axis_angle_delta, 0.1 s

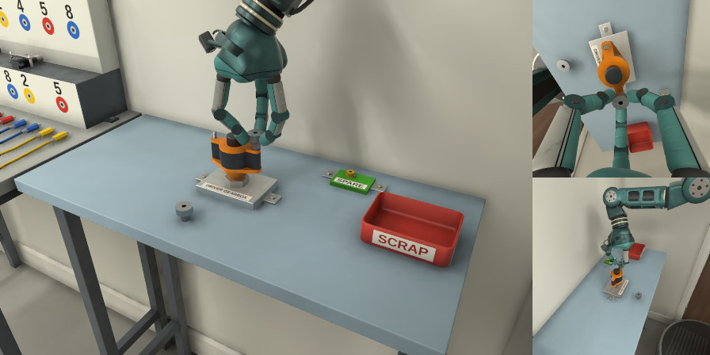R 488 197 112, 5 -2 -100, 84 -54 5, 19, tips 0 -19 152, 15 9 152, -15 8 152. Base. Camera 54 -204 393, 64 56 -52, 66 -75 -1

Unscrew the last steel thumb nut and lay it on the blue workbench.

position: -0.2 0.1 0.1; rotation: -0.01 0.01 1.00 30.5; gripper: 0.4; thumb: 0.0 1.7 -0.8; index: -1.8 -1.2 -1.2; middle: 1.8 -1.1 -1.1
base: 0.0 0.0 0.0
